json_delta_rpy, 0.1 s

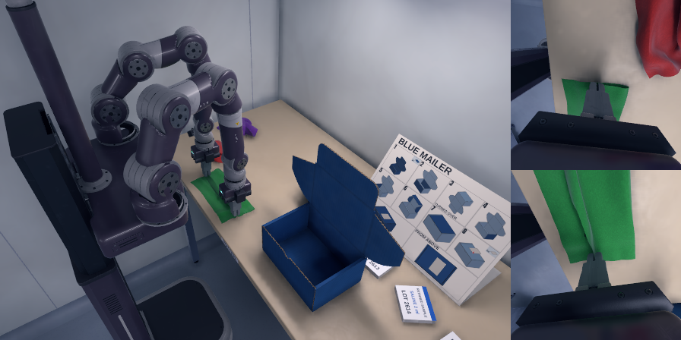R 310 -94 25, -6 0 -100, 100 -5 -6, 2. L 318 141 25, -7 1 -100, 100 -6 -7, 2. Base. Camera -64 -870 951, 38 65 -66, 85 -53 -3

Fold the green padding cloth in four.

{"right": {"position": {"x": 2.5, "y": -0.2, "z": 3.4}, "rotation": {"roll": 0.1, "pitch": 2.4, "yaw": 0.2}, "grip": 0.03}, "left": {"position": {"x": 0.9, "y": -0.3, "z": 3.0}, "rotation": {"roll": 0.3, "pitch": 2.5, "yaw": 0.1}, "grip": 0.03}}
